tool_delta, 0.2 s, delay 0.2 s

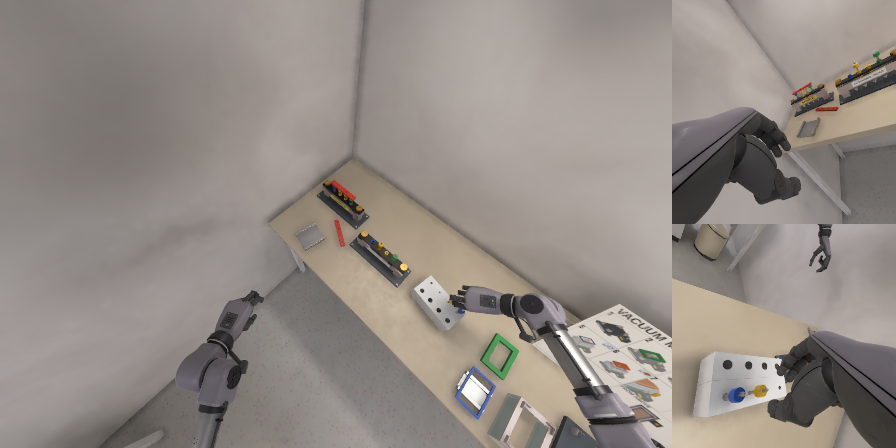R 440 807 130, 3 95 31, -100 0 9, 34, tips 15 22 125, 23 72 126, 5 71 125, -11 40 66, -27 37 60. L -254 760 99, 9 94 33, -24 34 -91, 38, tips 15 -20 125, 23 -73 125, 5 -73 125, -11 -40 66, -27 -37 59. Base. Head 0 62. Camera 968, 0 88 47, 100 0 0

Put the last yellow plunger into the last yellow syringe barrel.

R501503501500500500501t500501500i500500500m500499500r500500500l500500499 L497501499500500500501t500500500i500500500m500499500r500500500l500500500 B500503500
